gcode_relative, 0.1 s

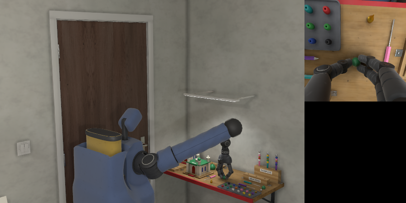R 768 -324 30, 0 0 -100, 6 100 0, 13, tips 0 -19 176, 15 17 177, -15 15 177. Base. Camera -1581 -1869 1049, 71 69 -16, 70 -72 -1

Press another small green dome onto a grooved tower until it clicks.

G91 G1 X-0.3 Y0.2 Z3.2 A0.0 B0.0 C0.0 S0.0
